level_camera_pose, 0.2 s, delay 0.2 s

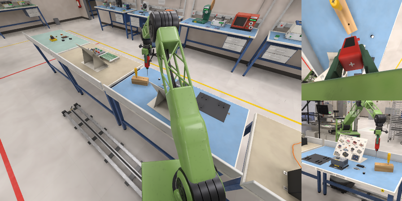R -35 565 1042, 1 100 -1, 44 0 90, 41. Base. Camera 852, 0 74 68, 100 0 0
R491641510501600499544500590041 B500500500

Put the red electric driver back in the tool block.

R480649514500600500537500593032
